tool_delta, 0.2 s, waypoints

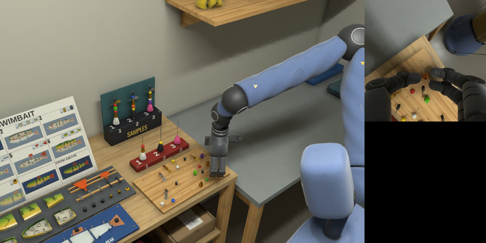R 176 1020 1099, 0 100 0, 1 0 -100, 17, tips 0 -20 159, 15 19 160, -15 19 160. Base. Camera 1937, 3 59 81, 100 -5 0

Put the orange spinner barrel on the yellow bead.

R501500509500500500501i500500500m500500500 B500500500
